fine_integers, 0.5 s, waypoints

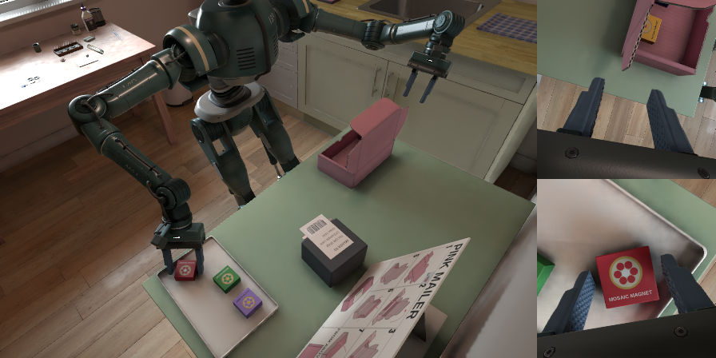R 414 -569 23, 27 -29 -92, -72 -70 1, 66. L 551 239 189, -2 -46 -89, -100 -8 6, 44. Base. Camera 915 -695 783, -53 46 -71, 70 71 -7
41443,-56949,2322,26933,-11304,5555,6646,55096,23869,18883,20259,-18480,4356,4363,0,0,0

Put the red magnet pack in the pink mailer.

41447,-56919,2337,26874,-11250,5513,4646,55090,23881,18862,20260,-18480,4354,4363,2,-12,-2
